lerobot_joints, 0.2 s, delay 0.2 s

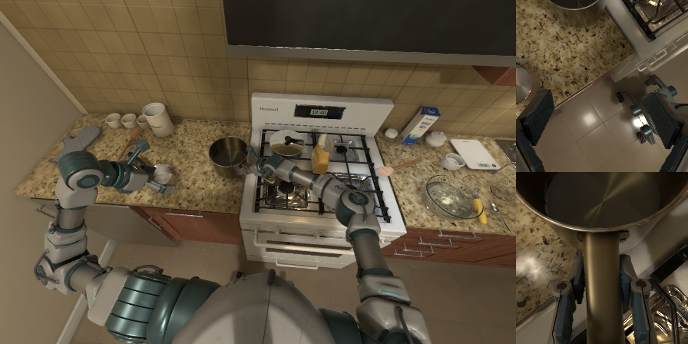R joints 77 2 -96 63 -102 35 4, 600 175 104, 34 59 -73, 87 -50 0, 33. L joints 3 64 42 135 96 -104 -171, 332 379 352, 49 -28 -82, -49 -87 1, 96. Torso joints 501. Base. Camera 56 18 884, 56 11 -82, 20 -98 0
{"right_j1.pos": 76.6, "right_j2.pos": 2.4, "right_j3.pos": -96.3, "right_j4.pos": 63.1, "right_j5.pos": -101.6, "right_j6.pos": 34.7, "right_j7.pos": 3.6, "right_grip.pos": 34, "left_j1.pos": 2.6, "left_j2.pos": 64.4, "left_j3.pos": 41.7, "left_j4.pos": 135.3, "left_j5.pos": 95.6, "left_j6.pos": -104.4, "left_j7.pos": -171.3, "left_grip.pos": 100, "t1.pos": 501.4, "forward.pos": 0.0, "left.pos": 0.0, "turn_left.pos": 0.0}

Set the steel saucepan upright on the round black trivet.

{"right_j1.pos": 76.5, "right_j2.pos": 1.7, "right_j3.pos": -96.3, "right_j4.pos": 61.9, "right_j5.pos": -100.8, "right_j6.pos": 35.5, "right_j7.pos": 2.7, "right_grip.pos": 62, "left_j1.pos": 2.6, "left_j2.pos": 64.5, "left_j3.pos": 41.6, "left_j4.pos": 135.2, "left_j5.pos": 95.6, "left_j6.pos": -104.4, "left_j7.pos": -171.2, "left_grip.pos": 100, "t1.pos": 501.3, "forward.pos": 0.0, "left.pos": -0.1, "turn_left.pos": 0.0}
